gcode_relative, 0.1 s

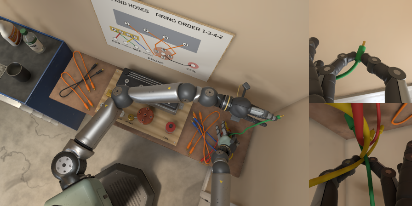R 807 1 134, 73 23 -65, -31 95 0, 0, tips 0 -8 144, 23 85 143, 0 3 146, -23 78 145. L 808 -3 544, 62 -78 9, -24 -8 97, 4, tips 0 9 142, 23 -78 145, 0 -13 147, -23 -78 145. Base. Camera 361 48 1309, 14 26 -96, 87 -50 0

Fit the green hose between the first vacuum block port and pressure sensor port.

T2 G91 G1 X0.0 Y0.0 Z0.0 A0.0 B0.0 C0.0 S0.0
